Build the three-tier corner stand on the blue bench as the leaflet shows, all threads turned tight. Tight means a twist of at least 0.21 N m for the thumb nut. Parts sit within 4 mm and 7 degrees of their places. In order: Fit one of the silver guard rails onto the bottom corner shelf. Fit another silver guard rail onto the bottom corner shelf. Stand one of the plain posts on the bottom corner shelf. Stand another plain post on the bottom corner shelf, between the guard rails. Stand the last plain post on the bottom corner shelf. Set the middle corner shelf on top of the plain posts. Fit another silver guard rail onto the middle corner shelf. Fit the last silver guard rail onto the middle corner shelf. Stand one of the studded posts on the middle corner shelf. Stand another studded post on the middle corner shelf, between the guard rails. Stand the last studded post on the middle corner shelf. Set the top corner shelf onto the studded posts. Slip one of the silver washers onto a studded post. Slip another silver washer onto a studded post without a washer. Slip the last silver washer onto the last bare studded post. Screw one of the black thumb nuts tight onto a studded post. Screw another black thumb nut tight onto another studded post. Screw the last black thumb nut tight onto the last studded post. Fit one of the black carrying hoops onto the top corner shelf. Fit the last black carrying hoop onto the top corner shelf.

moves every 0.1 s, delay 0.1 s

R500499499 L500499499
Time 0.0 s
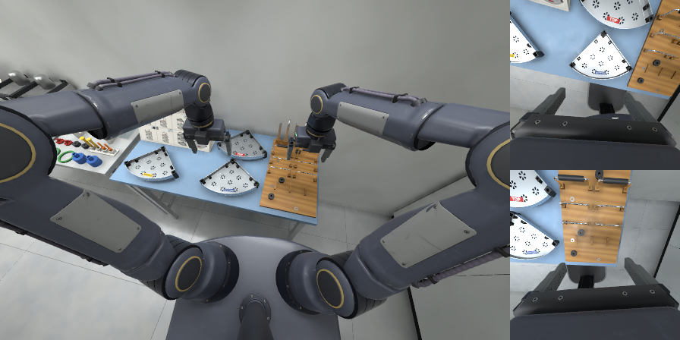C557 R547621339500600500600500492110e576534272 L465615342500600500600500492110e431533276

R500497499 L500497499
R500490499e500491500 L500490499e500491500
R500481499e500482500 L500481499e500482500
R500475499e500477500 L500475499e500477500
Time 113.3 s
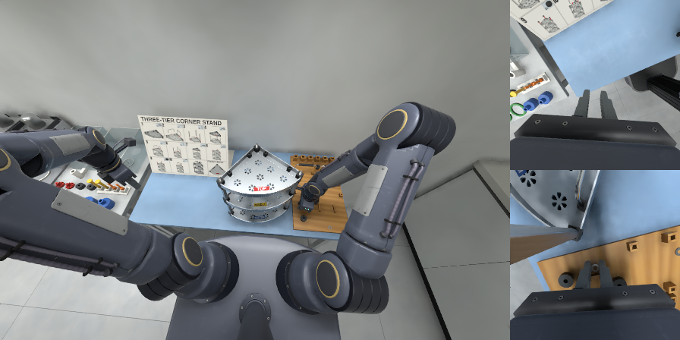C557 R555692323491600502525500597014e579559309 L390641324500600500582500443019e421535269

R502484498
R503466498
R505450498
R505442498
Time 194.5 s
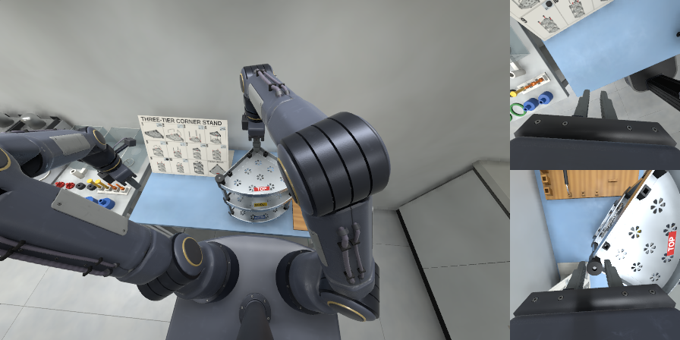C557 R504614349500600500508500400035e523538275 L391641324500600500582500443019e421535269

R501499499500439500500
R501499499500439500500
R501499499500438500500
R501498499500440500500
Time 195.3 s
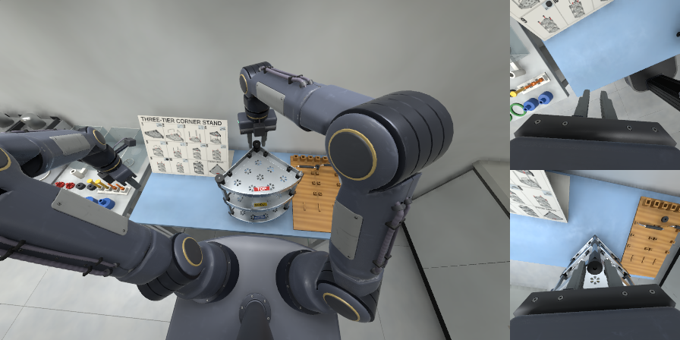C557 R504614349500600500596500527035e539536282 L390641324500600500582500443019e421535269

R501499499500439500500
R501499499500439500500
R501500499500440500500
R501500499500438500500e510503507
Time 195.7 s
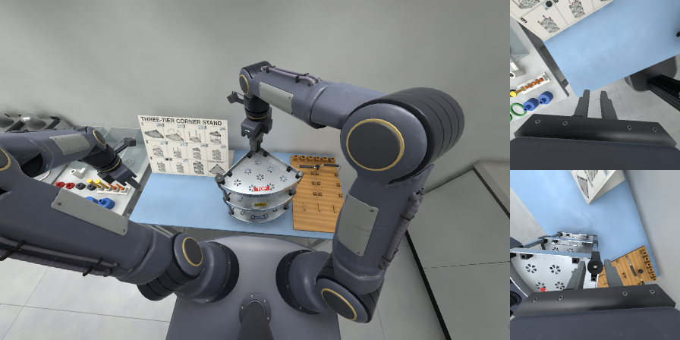C557 R504614349500600500540500592035e545536285 L390641324500600500582500443019e421535269

R501499499500438500500
R501499499500439500500
R501499499500439500500
R501500498500440500500
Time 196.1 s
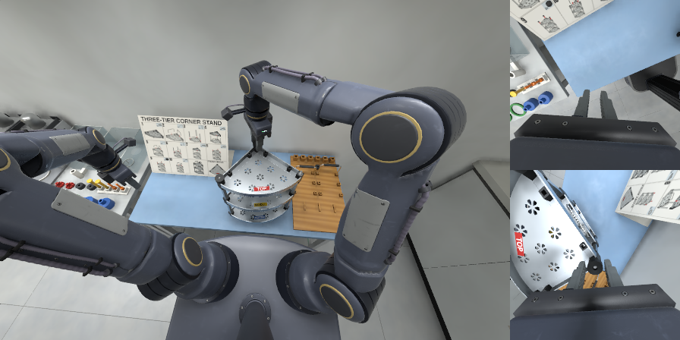C557 R504614349500600500452500588035e550538288 L390641324500600500582500443019e421535269

R501500498500439500500
R501499499500439500500
R501499499500439500500
R501499499500439500500e509504507
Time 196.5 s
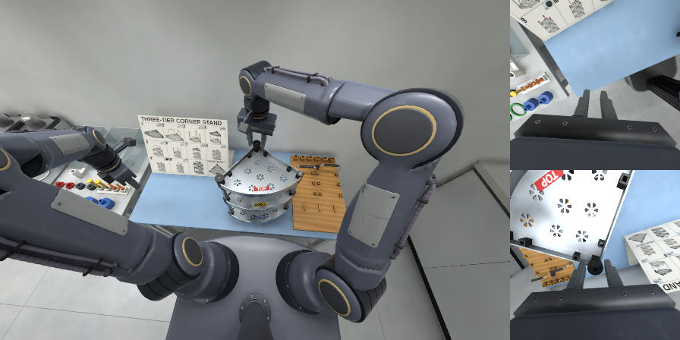C557 R504614349500600500402500519035e555540292 L390641324500600500582500443019e421535269

R501500499500449500500
R501500499500467500500
R501500499500484501465
R501499499500494501500
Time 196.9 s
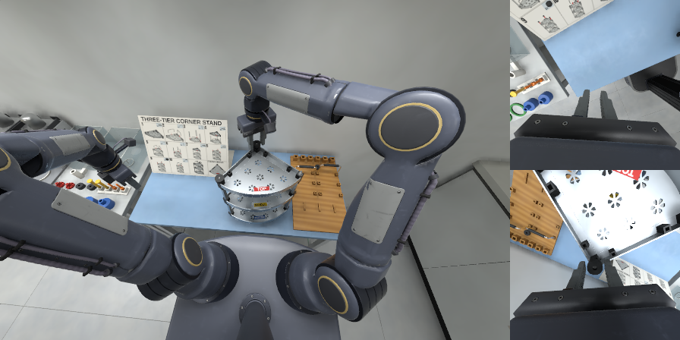C557 R504614349501600500413501451035e558541294 L390641324500600500582500443019e421535269

hold
hold
hold
hold
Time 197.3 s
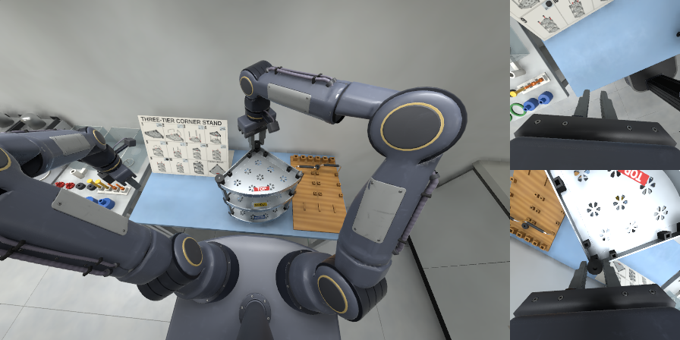C557 R504614349500600500416500446026e558541294 L390641324500600500582500443019e421535269

R501500499500513500500
R501500499500535500500
R501500498500551500500
R501500498500557500500
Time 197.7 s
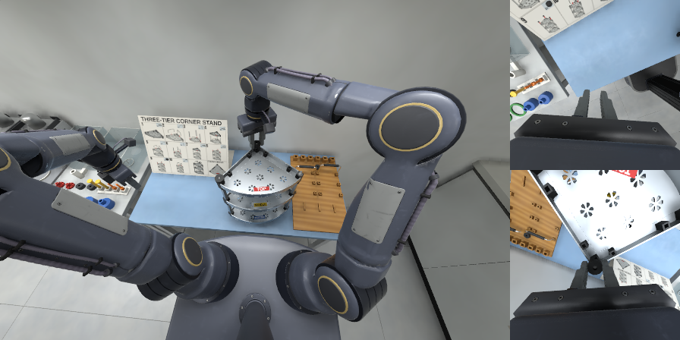C557 R504614349500600500406500466026e557541294 L390641324500600500582500443019e421535269

R501500499500558500500
R501500499500559500500
R501500499500559500500e486495491
R501500498500557500500
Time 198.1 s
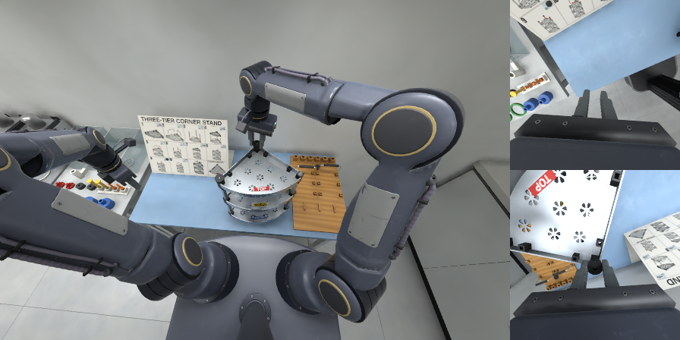C557 R504614349500600500412500548026e554539291 L390641324500600500582500443019e421535269

R501500498500557500500
R501500499499558500500
R501500499499558500500
R501500499500558500500
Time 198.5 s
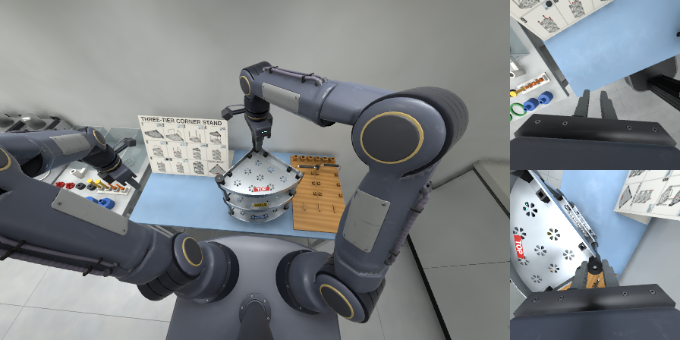C557 R504614349500600500476500597026e548537287 L390641324500600500582500443019e421535269

R501500498500558500500
R501500498500558500500
R501500499500559500500e484499492
R501500499500557500500
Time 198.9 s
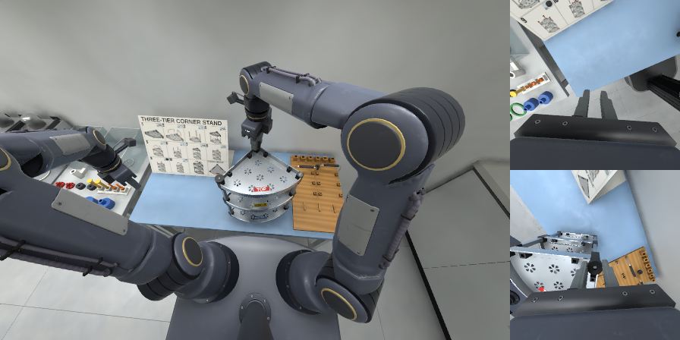C557 R504614349500600500557500582026e544536284 L390641324500600500582500443019e421535269

R500500499500557501500
R501500499500557501500
R501500499500558500500
R501500498500558500500e481501492
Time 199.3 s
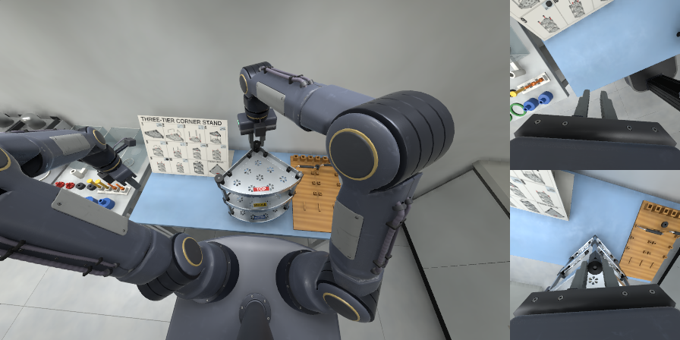C557 R504614349500600500599500513026e538536281 L390641324500600500582500443019e421535269

R501500498500558500500
R501500499500558500500
R501500499500558500500
R501500499501558500500
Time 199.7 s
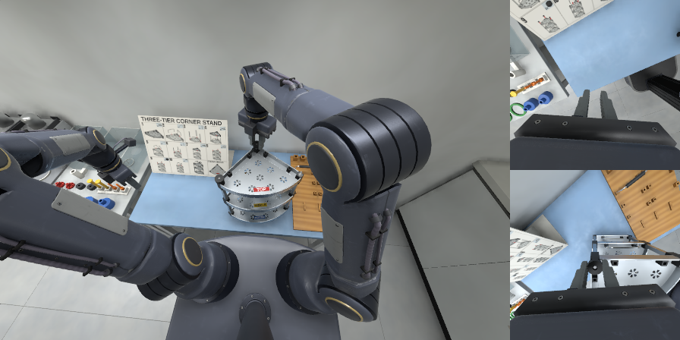C557 R504614349500600500576500435026e530537278 L390641324500600500582500443019e421535269

R501500498501558500500
R501500499500557500500e479506493
R501500499500558500500
R501500499500558500500
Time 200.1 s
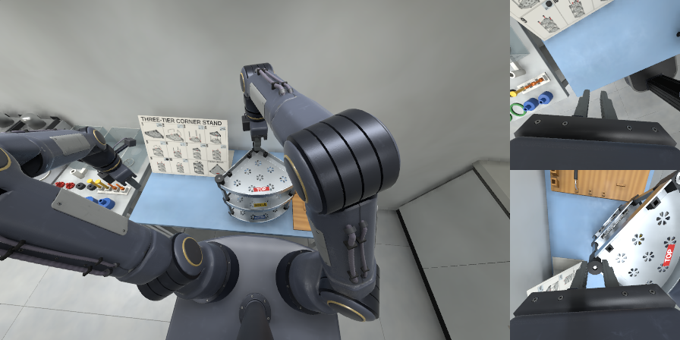C557 R504614349500600500502500400026e523538275 L390641324500600500582500443019e421535269

R501500499500545500500
R501500499500523500500
hold
hold
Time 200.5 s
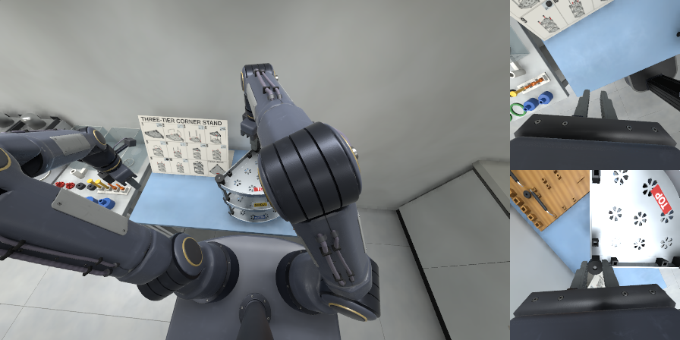C557 R504614349500600500443500418026e517541274 L391641324500600500582500443019e421535269

R501500499500500500510
R501500499500500500509
hold
hold
R501499498500496500500
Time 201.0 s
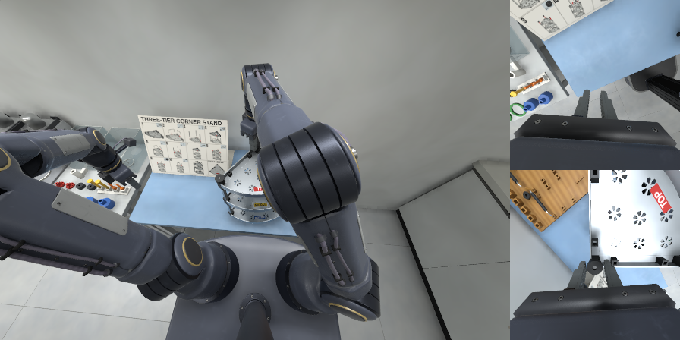C557 R504614349500600500443500418036e516541274 L390641324500600500582500443019e421535269

R501499498500477500500
R501499499500456500500
R502499499500445500500
R501499499500444501500e517495505
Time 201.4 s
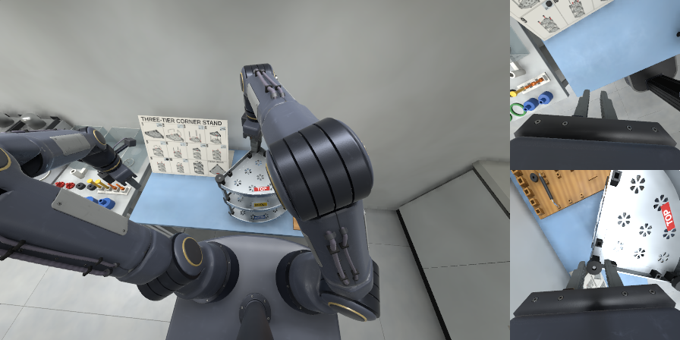C557 R504614349500600499473500404035e520539274 L391641324500600500582500443019e421535269

R501499499500444501500
R501499499500443500500
R501499499500443500500
R501500499500443500500
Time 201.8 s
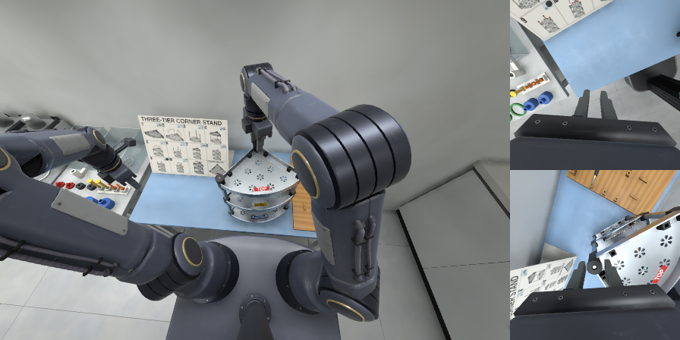C557 R504614349500600500552500414035e527537277 L390641324500600500582500443019e421535269

R501500499500444500500
R501499499500443501500
R501499499500443501500
R501499499500444500500e512500506
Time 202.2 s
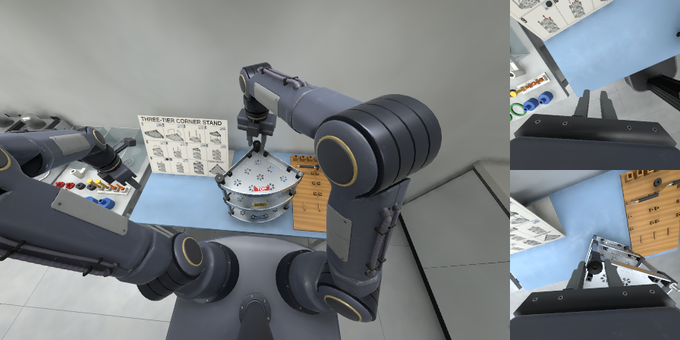C557 R504614349500600500598500481035e535536280 L390641324500600500582500443019e421535269

R500499499500444500500
R500499499500443500500
R502500499500443500500
R502500498500442500500
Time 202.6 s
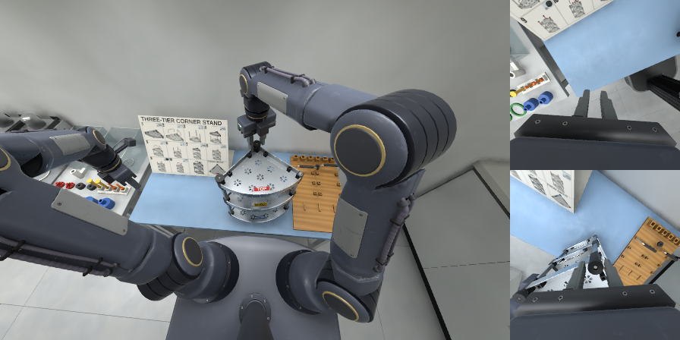C557 R504614349500600500581500559035e541536283 L390641324500600500582500443019e421535269

R501499498500444500500
R500499499500443500500
R501499499500443500500e509502506
R501499499500443501500
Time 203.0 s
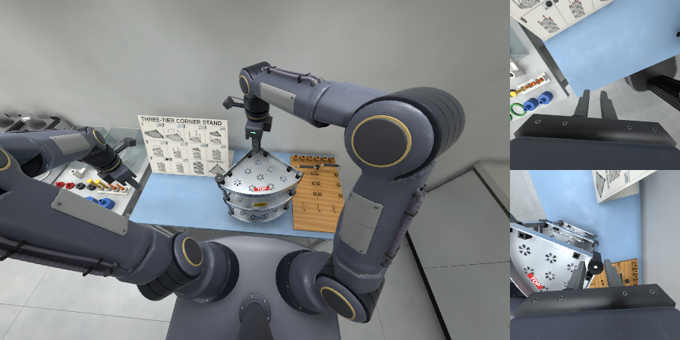C557 R504614349500600500511500599035e547537286 L390641324500600500582500443019e421535269

R501499498500443501500
R501500499500443500500
R501500499500443500500
R501500499500443500500
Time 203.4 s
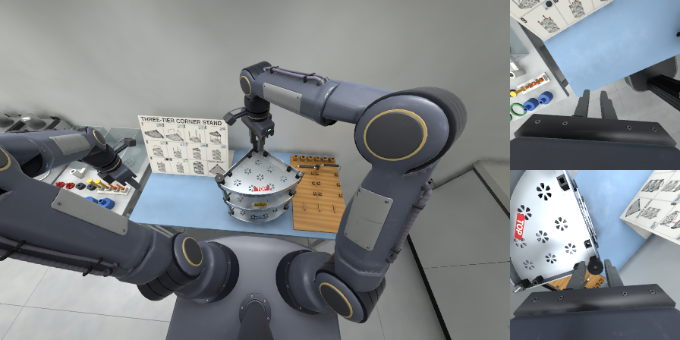C557 R504614349500600500434500575035e551538289 L390641324500600500582500443019e421535269

R501499499500444500500
R501499499500447500500
R501499499500460500500
R501500499500476500465
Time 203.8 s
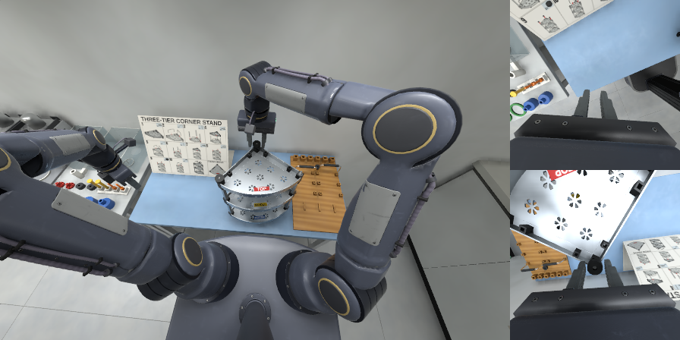C557 R504614349500600500400500504035e556540293 L390641324500600500582500443019e421535269

R501500499500490501500
hold
R501499499
hold
